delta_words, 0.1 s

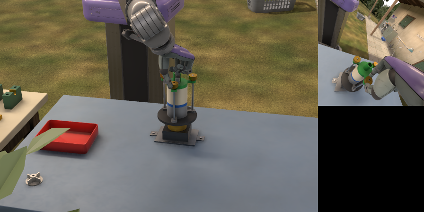R 30 558 1187, 1 100 0, 66 -1 75, 1, tips 15 33 121, 16 65 122, 7 32 70, -8 28 65, -17 31 56. Base. Camera 1561, -1 47 88, 100 2 0

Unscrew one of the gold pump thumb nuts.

R away 1 cw 1 tipleft 1 close 1t501510497i501491498m500500500r500500499l500500501 B500500500
